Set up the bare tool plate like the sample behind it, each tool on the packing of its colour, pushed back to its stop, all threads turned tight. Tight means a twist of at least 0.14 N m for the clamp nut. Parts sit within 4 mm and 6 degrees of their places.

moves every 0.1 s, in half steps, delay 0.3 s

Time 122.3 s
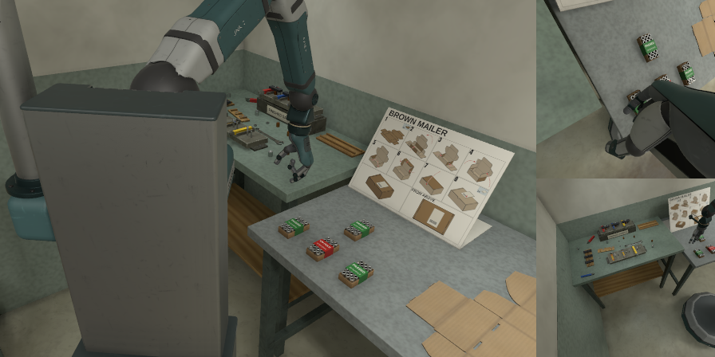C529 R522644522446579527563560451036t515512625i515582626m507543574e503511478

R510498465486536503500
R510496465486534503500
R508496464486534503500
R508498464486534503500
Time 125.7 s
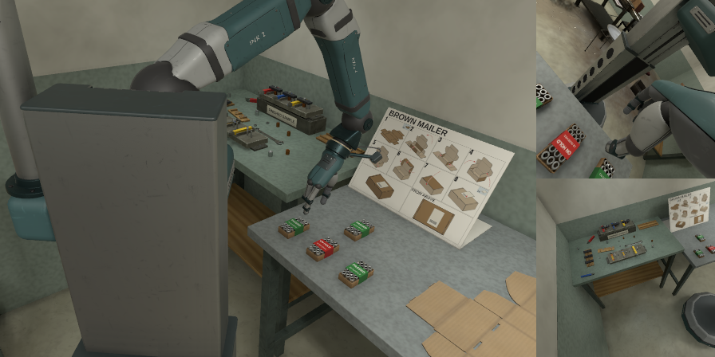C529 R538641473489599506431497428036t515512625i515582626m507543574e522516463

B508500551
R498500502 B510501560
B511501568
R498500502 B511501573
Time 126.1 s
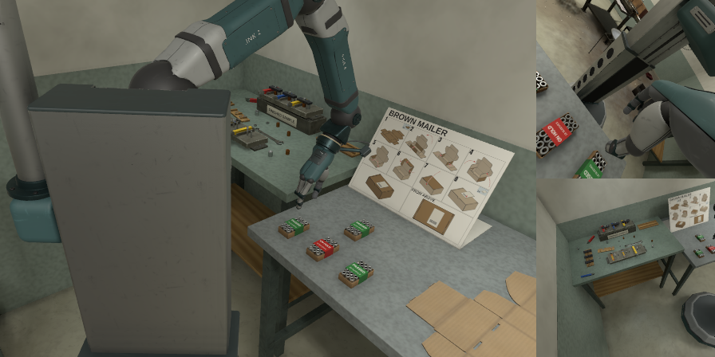C529 R532642481488599505437497422036t515512625i515582626m507543574e519516469

B511501574
B512501573
B512501571
B510501564
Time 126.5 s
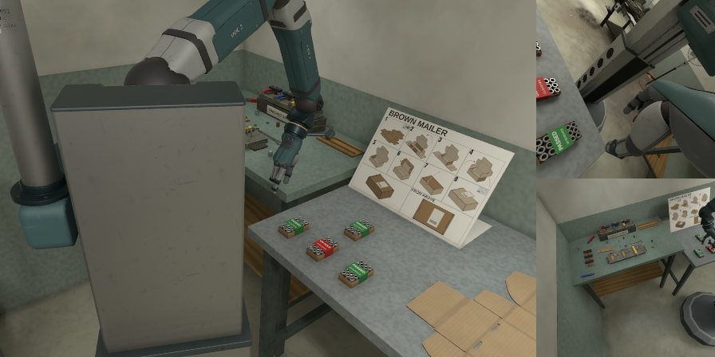C529 R514642499487599503455497411036t515512625i515582626m507543574e504516483

B508501555
B507500544
B505500532
R502500500 B503500518
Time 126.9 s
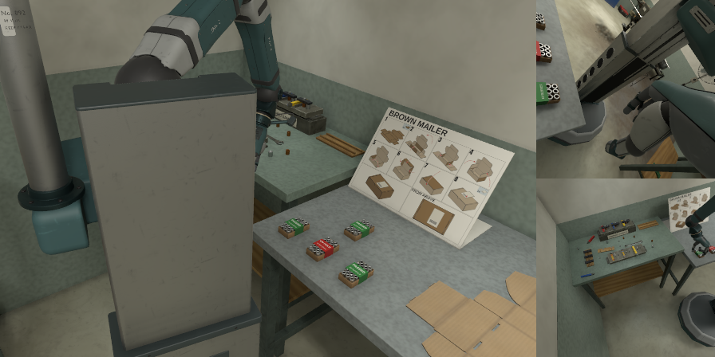C529 R493642512487599500474497404036t515512625i515582626m507543574e486516495

B502500507
R504498498500502500500 B504500500
B510500499
B517500498
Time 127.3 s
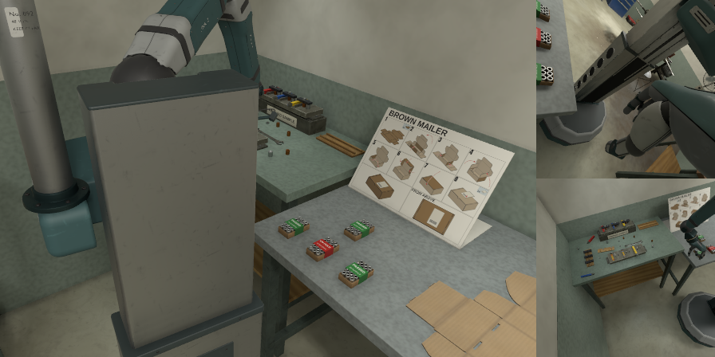C529 R484642516487599499482497402036t515512625i515582626m507543574e476516499

B523500498
B528500497
B533500496
B538500495
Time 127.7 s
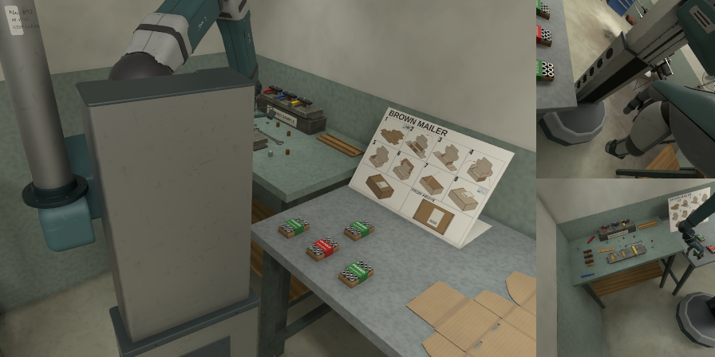C529 R482641520487599499481497402036t515512625i515582626m507543574e475516503

B544500496
B549500496
B553500496
B557500495
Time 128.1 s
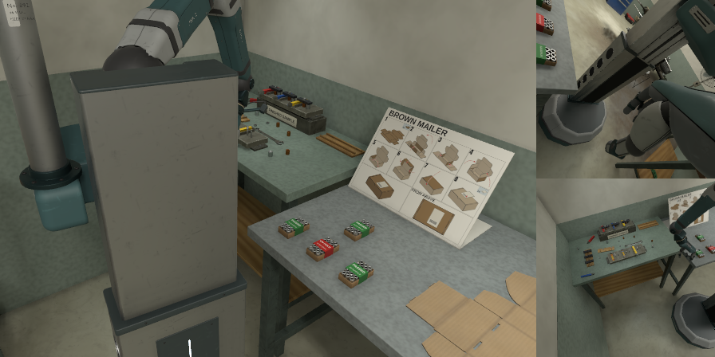C529 R476641533487599499480497402036t515512625i515582626m507543574e468516515

B560500495
B564500495
B566500495
B570500495
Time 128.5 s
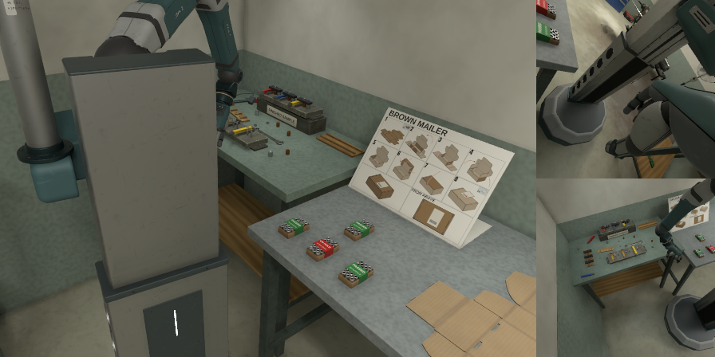C529 R465641553487599499479497402036t515512625i515582626m507543574e458516534

B571500495
B573500495
B574499494
B576499494
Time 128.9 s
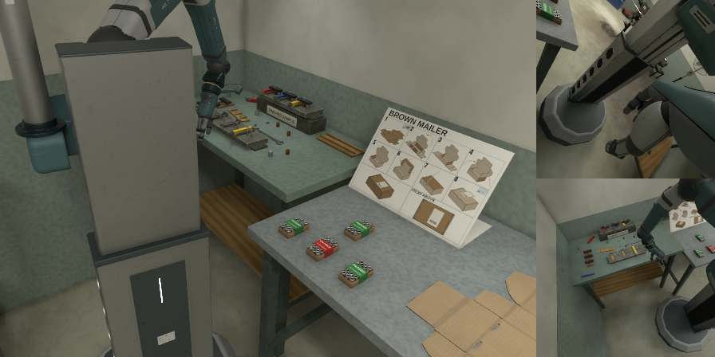C529 R453641578487599499478497403036t515512625i515582626m507543574e446516558

B576500496
B575500497
B574499495
B572499494
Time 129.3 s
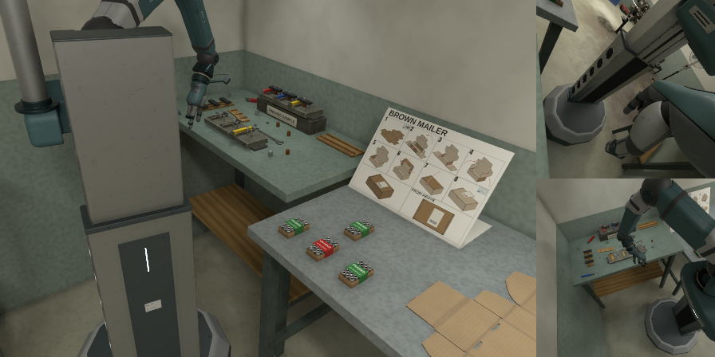C529 R440641606487599500476497403036t515512625i515582626m507543574e433516586

B571500496
B570500497
B567500495
B564499495
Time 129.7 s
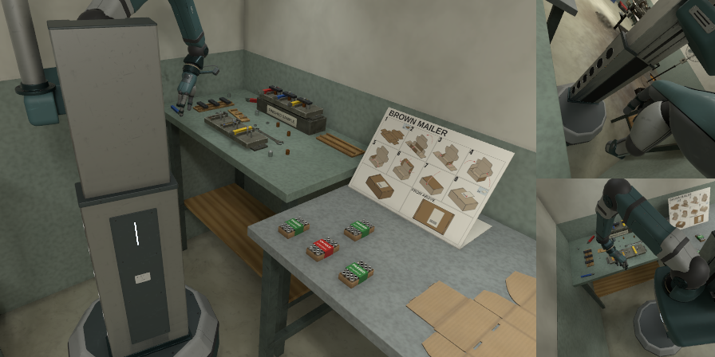C529 R427641633487599500475497403036t515512625i515582626m507543574e419516614

B560500496
R502500498 B556500497
B553500497
B548500496
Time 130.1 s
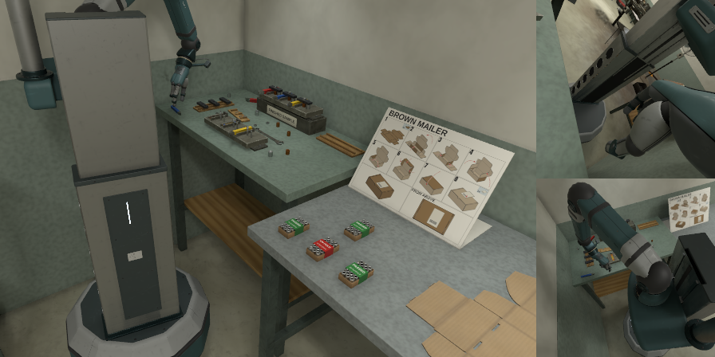C529 R416641659487599500473496404036t515512625i515582626m507543574e407516640

B543500497
B538500497
B533500497
B527500498
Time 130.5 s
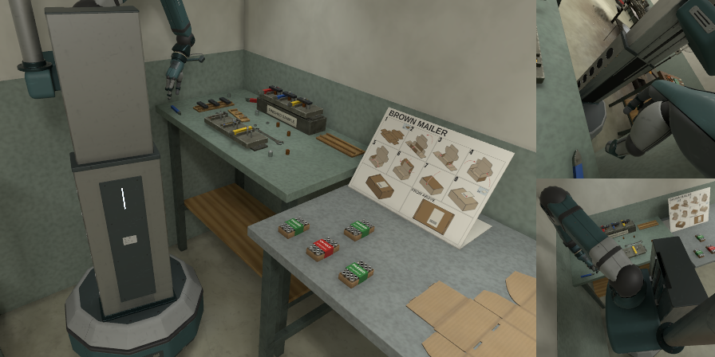C529 R407642678487599500473496404036t515512625i515582626m507543574e398516660

B522500498
B516500499
B510500500
hold
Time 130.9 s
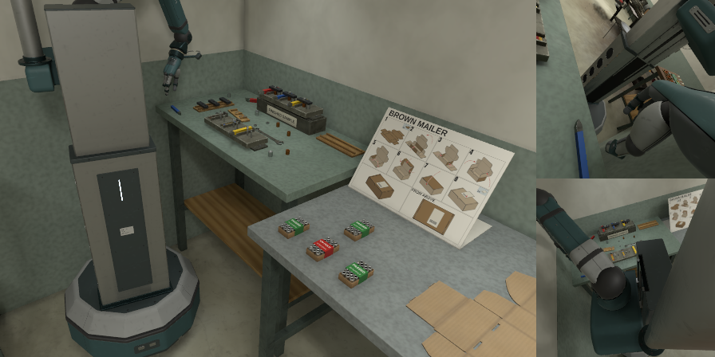C529 R402642690487599500472496404036t515512625i515582626m507543574e393516673

hold
hold
hold
hold
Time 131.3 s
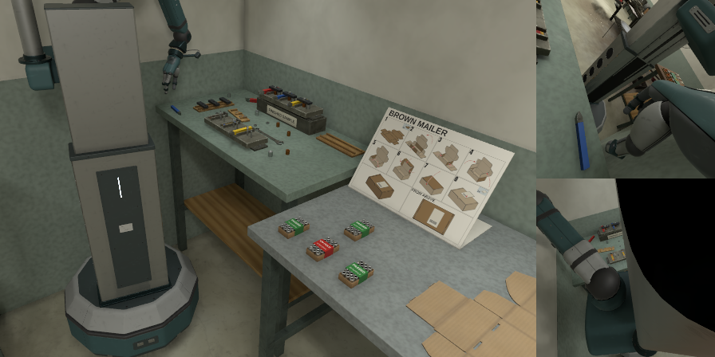C529 R401641693487599500471496404036t515512625i515582626m507543574e391516678

R500490500t501498500i500502500 B500500500
R500486500
R498508506500496502500
R495536514500494504500
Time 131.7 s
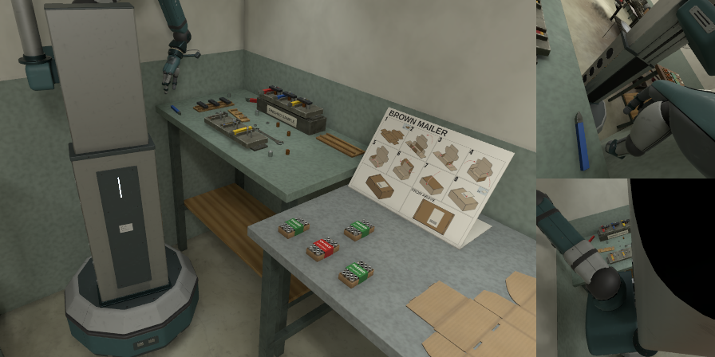C529 R401641693487599500472496404036t515512625i515582626m507543574e391516677

R497554518502492504500
R497560516502494504500
R497554512502494502500
R497542510502496502500
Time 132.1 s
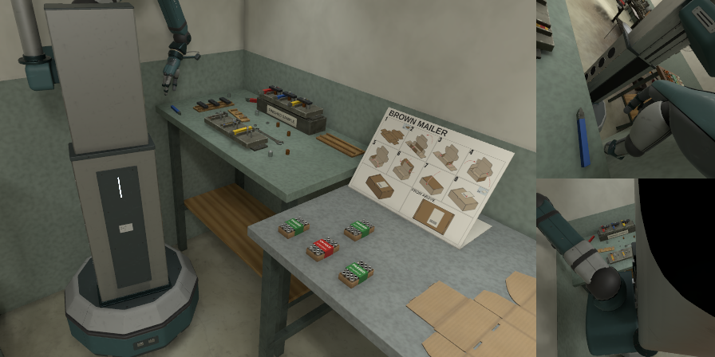C529 R400645695486599500475496403039t515510625i515583626m507543574e391518679

R498530508502496502500
R500520504
R500510500
R500502500
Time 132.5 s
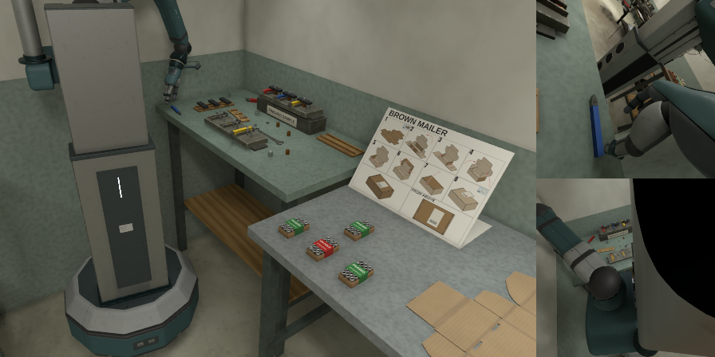C529 R400655697483599500479496402039t515510625i515583626m507543574e392528683

hold
hold
R500486500t500501500i500498500
R504478500500502500500t500507499i501493499m500500499
R512490497498508496500t500502500i500498500m499500500
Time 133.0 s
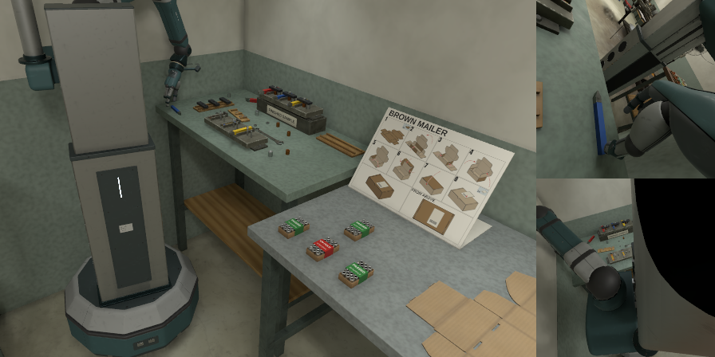C529 R399657698483599500479497402039t515510625i515583626m507543574e392530684

R520508493498512494500t500509499i500492499m500500498
R520514495498512496500t500498500i500503500m500500501
R516514497498508496500i500503500
R508508499500504498500
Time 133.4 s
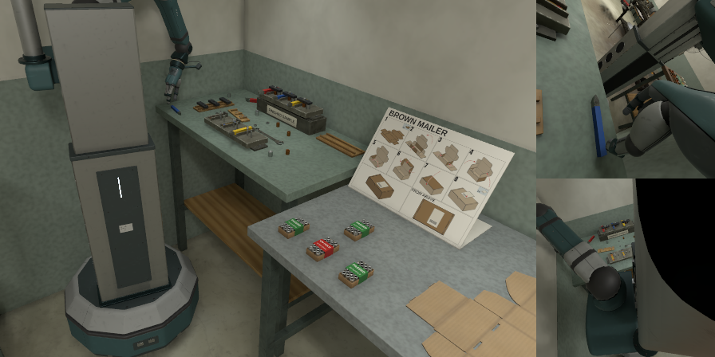C529 R401655697485599500476497403033t515513624i515579625m506543573e392528683

hold
hold
hold
R498510500t500506500i500495500
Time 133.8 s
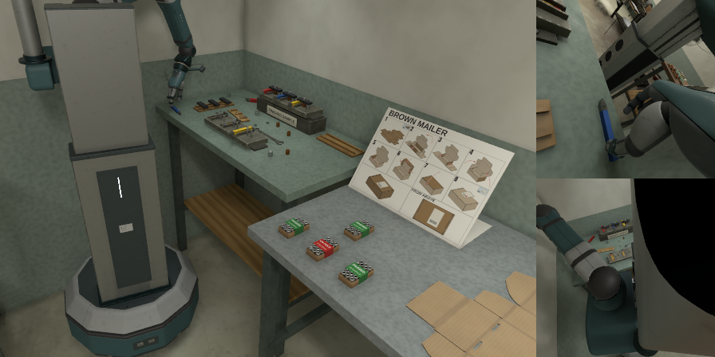C529 R404657697487599500471497405035t515512624i515581625m506543574e395531682

R498522500
R498530500i500495500
R498532500498502498500t500504500i500495500
R500526500t500504500i500495500
R500518498500500500500i500495500
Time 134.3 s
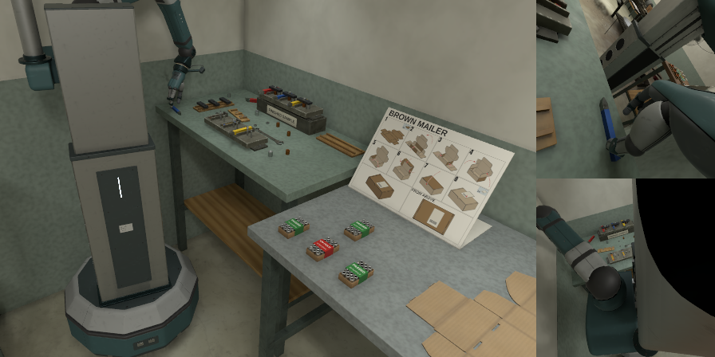C529 R404660697487599500471497404030t516516624i515578625m506543574e395533683

Rt500504500i500495500
Rt500504500i500496500
R498506500i500495500
Rt500505500i500495500
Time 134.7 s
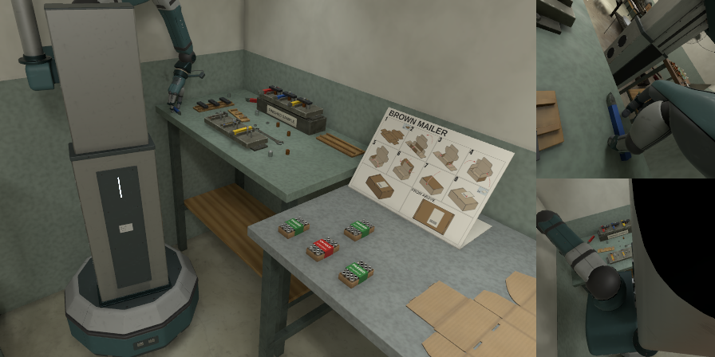C529 R404665697488599500470496405023t515520624i515573625m506543574e395537684

R498506498t500505500i500495500
Rt500505500i500495500
Rt500506500i500495500
Rt500507500i500495500
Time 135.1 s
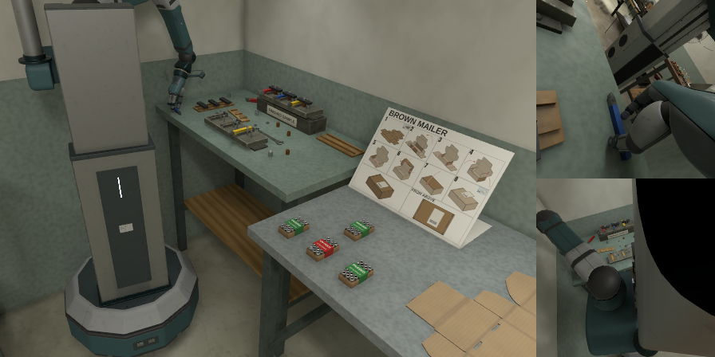C529 R404665697488599501470497405019t515521625i515567625m506543574e395537684

Rt500507500i500495500
Rt500508499i500494500
Rt501508499i501494500
Rt501506499i501497500
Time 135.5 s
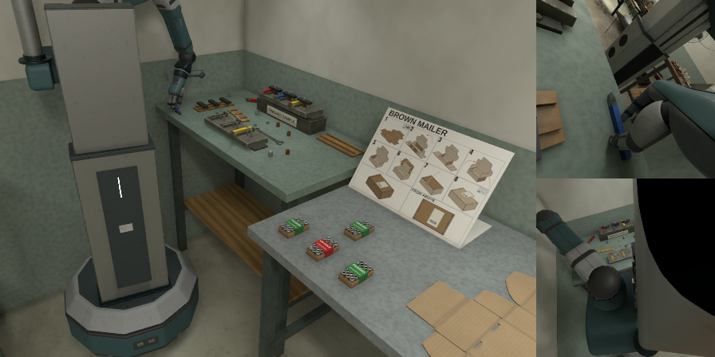C529 R404665697488599501470497405015t515523625i516562626m506543574e395537684

Rt501509498i501494497m500500499
Rt502514496i502489495m500500497
Rt502518495i502485494
Ri502488496m500500497
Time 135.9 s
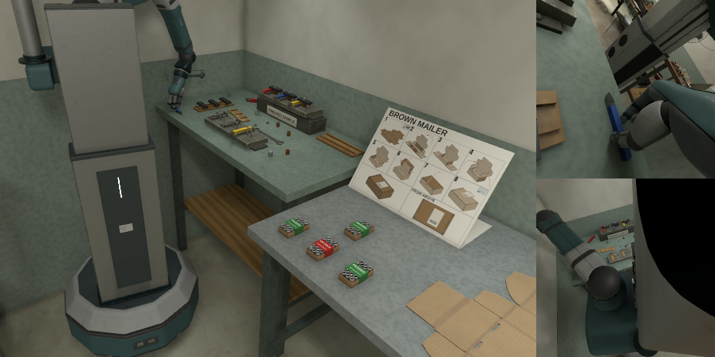C529 R404665697488599501470497405009t514526625i516557626m506543574e395537684

Ri502490496m500500497
Rt503515496i502489496m500500497
Rm500500497
Rm500500497
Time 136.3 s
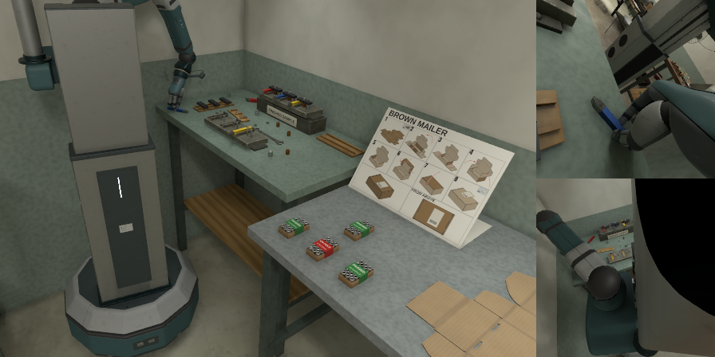C529 R404665697488599501470497405003t514530624i517553624m506543571e395537684

hold
Rm500500497
R500500500500500500500
hold
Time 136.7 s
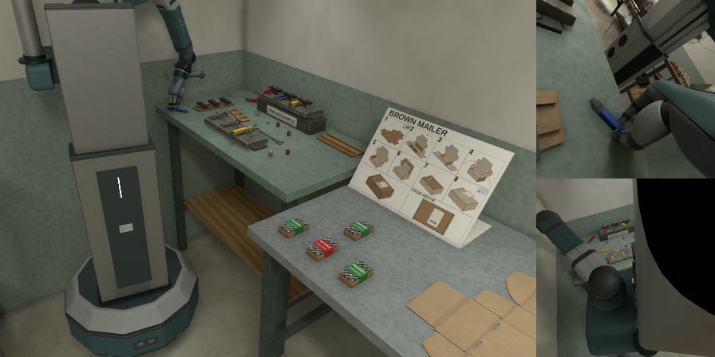C529 R404665697488599500470497405002t514531624i517553624m507544567e395537684

Rt504515496m500501498
hold
Rt504512497i502490496
R500502500t501505499i500496499m500499500
R498506498t500499500i500501500m500499501
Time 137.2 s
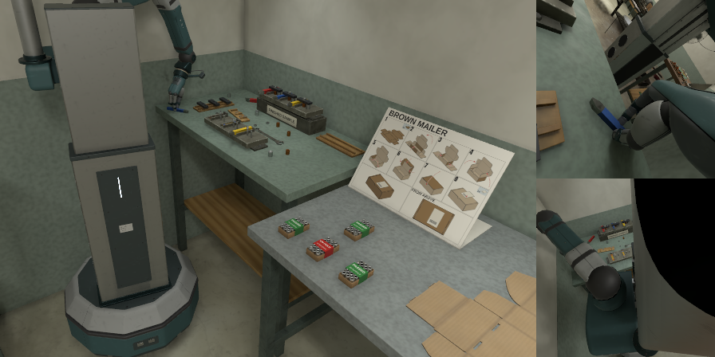C529 R404665697488599500470497405002t514531624i517553625m507544564e395537684

Rt500497500i499503500
Rt500495500i500504500
hold
hold
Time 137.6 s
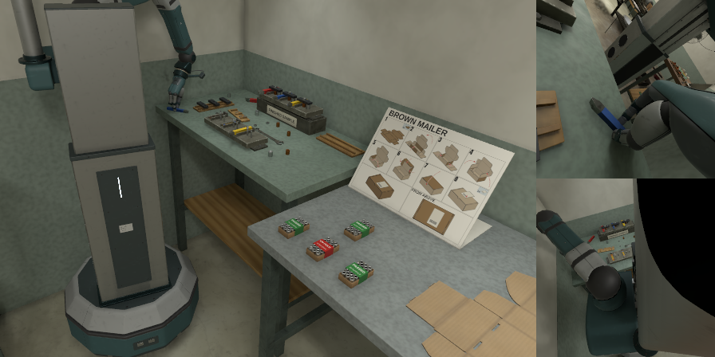C529 R404665697488599501470497405004t514530624i517554625m507544564e395537684

Rt500495501
Ri500502500
Rt500494501i499502500
hold
R500506502t500493501
hold
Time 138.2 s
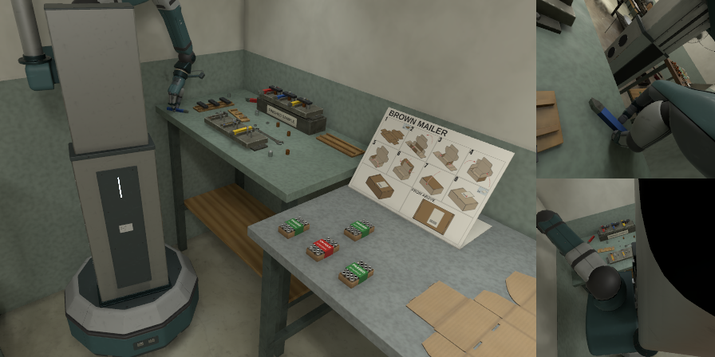C529 R404665696488599501470497405007t514528623i517558625m507544564e395537684

Rt500492501
hold
R500508502t500492501
Rt500492501
Ri501500500
hold
Rt501496502i500499501m500500508
Rt501501502i499498501m500500510
Rt501502501
R500508502t501504501i500495500
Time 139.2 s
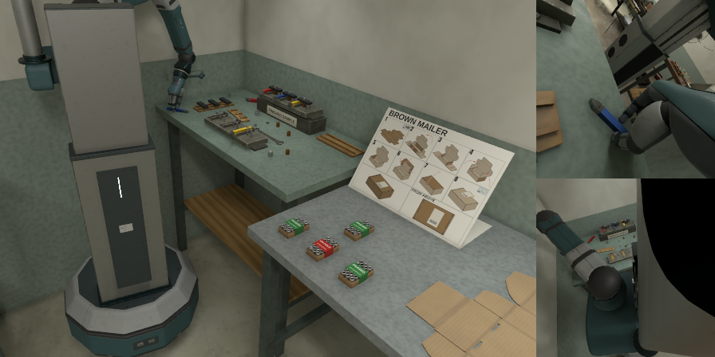C529 R404665696488599501470497405010t514526623i517558625m507544565e395537684

Rt502505500i501494500
Rt501506500i501494499
Rt501507500i500498499
Rt501503500i500496499
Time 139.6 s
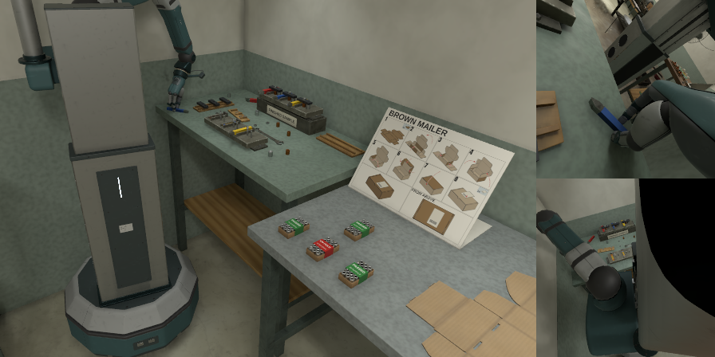C529 R404665697488599501470497405007t514528624i516556626m507544574e395537684

Rt502509498i501490497m500500498
Rt503514496i503483494m500500497
Rt503517495i503482493m500500497
Rt503517494i503484493m500500497
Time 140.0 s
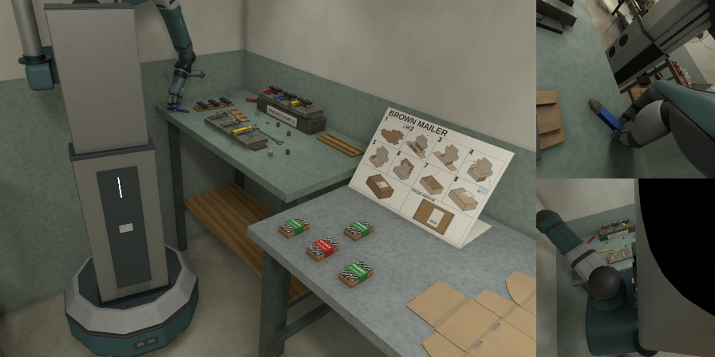C529 R404665697488599501470498405004t513530625i516554626m507544574e395537684

Rt503519494i501483493m500500497
Rm500500497
Rt505518495m500500497
Rt505515496
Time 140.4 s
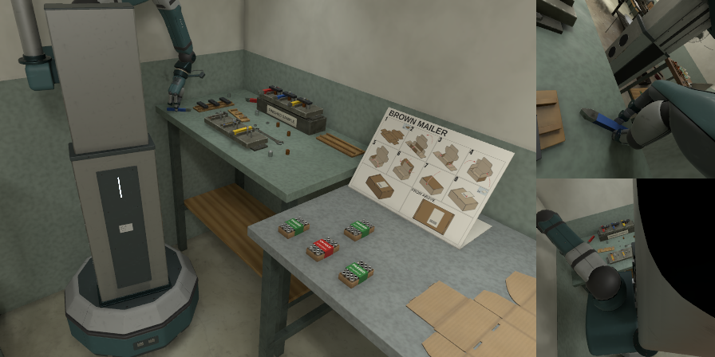C529 R404665697488599501470498405001t513530624i522550625m507544570e395537684

R498506500t502506498i496493497m499500500
R498502500t500499500i500501500m500500502
Rt500497500i501503500
R498500500t501496500i503506501
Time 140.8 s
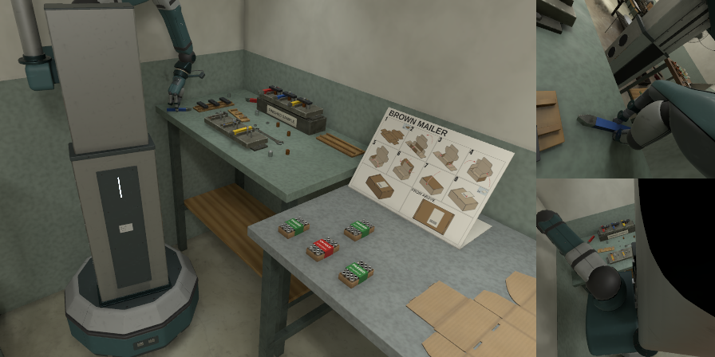C529 R404665697488599501470497405001t513530624i524549625m507544567e396537684

Rt502487500i501521500m500500502
R500500500t503485500i496524500m500500503
Rt502493500i491526498m500500504
Rt501502500i490513498
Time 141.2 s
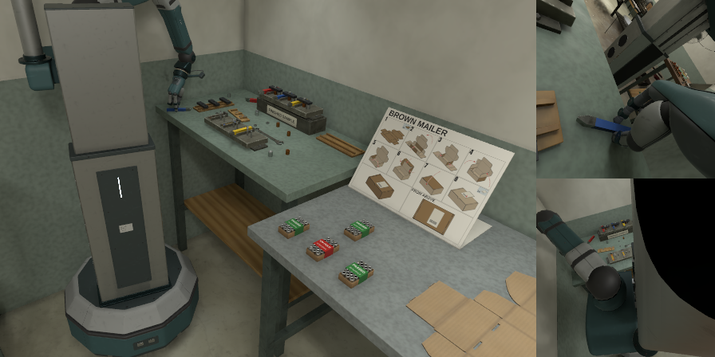C529 R404665697488599500470497405007t513526624i524553626m507544569e395537684

Rt501505500i495501500
Rt501506500i499495501m500500501
Ri500494501
R500500500
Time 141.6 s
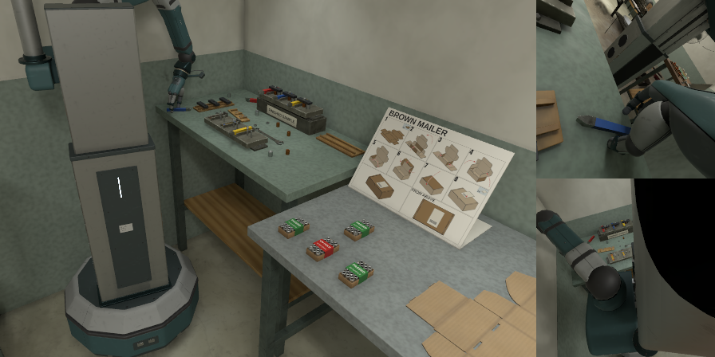C529 R404665697488599500470497405028t515518624i516578624m507544573e395537684

R500500500500500502500t500505500i500496500
R502500500500496504500i500496500
R504500500501494508500t500504500i500496500
R508498502501490510500t499500500i499500500
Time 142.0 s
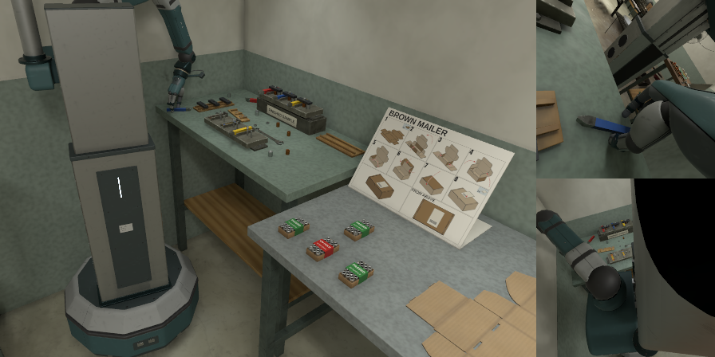C529 R404665697488599500470497405021t515522624i515572625m507544574e395537684

R510498505503488514500t500505499i500496499
R510500505503484516500t500510498i501490498m500500497
R510502505503484516500t500501500i500500501m500500499
R510504505503488514500t500501500i500499500m500500501
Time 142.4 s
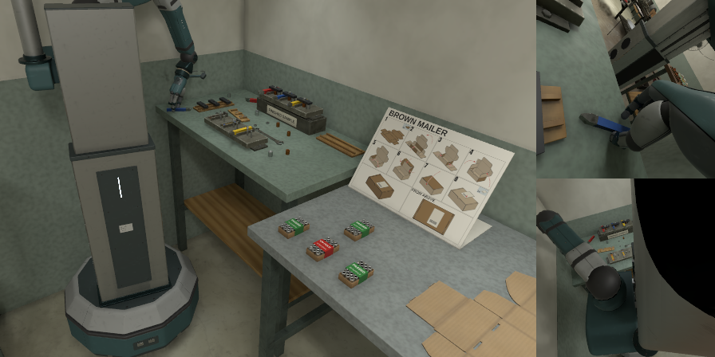C529 R405664697481598500476496403016t515526624i515569625m507544574e396538684

R508504502503490512500t500495501i499503501
R504502502501492508500
R502500502502496506500
R502502500500498502500
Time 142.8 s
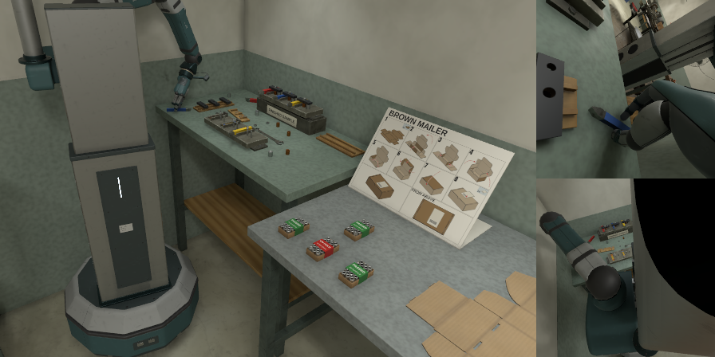C529 R407665698470595500486496401010t515530624i515566625m507543573e399541683

R500502500
hold
hold
Rt501505500i501495500
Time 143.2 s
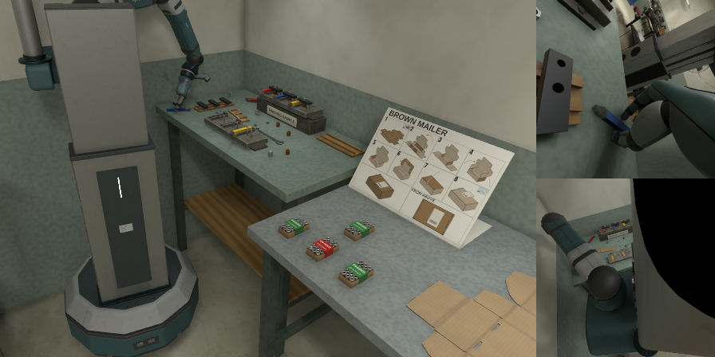C529 R407665698467594500489496401013t514527624i515567625m507543574e399542683

hold
Ri500495500
Rt500504500i500495500
Rt500504500i500495500
Rt501504500i501494500
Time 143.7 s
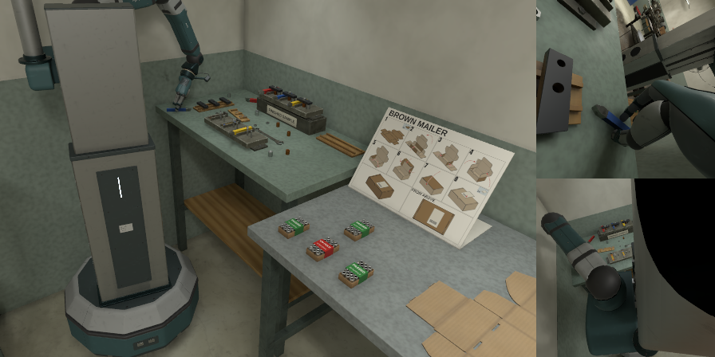C529 R407665698467594500489496401008t515530624i516563625m507544574e399542683

Rt501505500i500500499
Rt501502499i500497499
Rt501508497i501492497m500500499
Rt502512495i502485495m500500497
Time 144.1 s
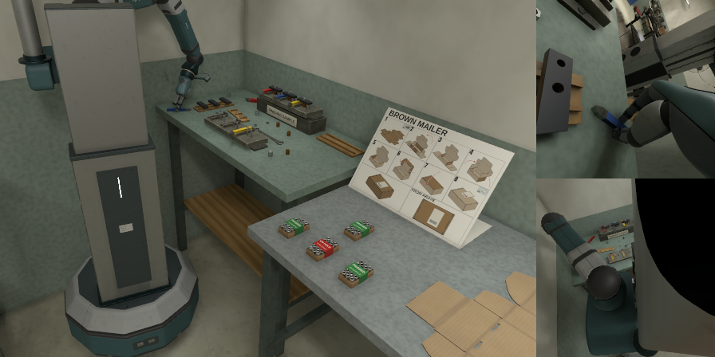C529 R407665698467594500489496401003t514533625i516558626m507544574e399542683

Rt502515495i503484494
R500500500t502512497i502488496m500500497
Rt501507498i501494498m500500497
Rt501506498m500500497
